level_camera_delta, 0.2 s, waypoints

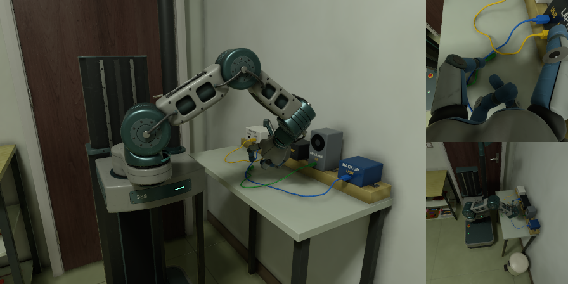R 184 379 992, -21 73 64, 87 44 -22, 18, tips 0 -45 157, 118 0 143, 0 -8 141, 24 0 98. Base. Camera 421, 0 28 96, 100 1 0

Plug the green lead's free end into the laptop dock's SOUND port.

R513516525504486498499i500500500m500500500r500500500 B500500500
